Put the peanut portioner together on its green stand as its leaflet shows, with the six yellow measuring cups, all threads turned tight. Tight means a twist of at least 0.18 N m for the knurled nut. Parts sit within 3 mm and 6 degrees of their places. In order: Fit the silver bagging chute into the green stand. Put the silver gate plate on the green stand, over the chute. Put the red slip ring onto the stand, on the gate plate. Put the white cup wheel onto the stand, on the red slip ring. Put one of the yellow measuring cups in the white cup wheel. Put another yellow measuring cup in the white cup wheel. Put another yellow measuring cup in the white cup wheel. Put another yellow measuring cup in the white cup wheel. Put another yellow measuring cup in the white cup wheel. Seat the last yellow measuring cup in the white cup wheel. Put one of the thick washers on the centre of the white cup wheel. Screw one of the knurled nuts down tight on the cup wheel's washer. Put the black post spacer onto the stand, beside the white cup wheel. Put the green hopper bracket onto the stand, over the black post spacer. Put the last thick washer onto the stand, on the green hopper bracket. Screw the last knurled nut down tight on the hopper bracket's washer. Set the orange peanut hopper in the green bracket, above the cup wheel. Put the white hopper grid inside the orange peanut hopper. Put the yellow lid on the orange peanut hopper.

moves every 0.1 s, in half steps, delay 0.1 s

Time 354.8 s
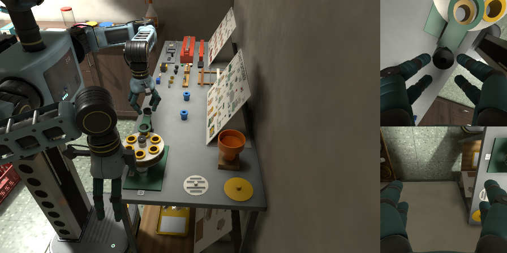C540 R457620338500600500507500600112t519434631i519566631m481566631r481434631e384579319 L456640446501600501412501453036t518526631i519474631m481474631r481525631e450596521

L483498483500348500500e504488480
L487500481500346500500e504486477
L491498479500346500500
L495498478498348499500
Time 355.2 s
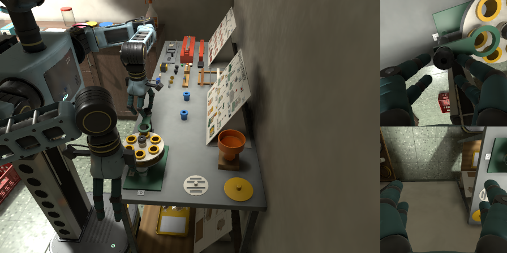C540 R457620338500600500507500600112t519434631i519566631m481566631r481434631e384580319 L454640443500600501475501403036t518526631i519474631m481474631r481525631e450593519

L501498477498348499500
L507500480500348500500
L511500481500348500500
L516500485500348500500
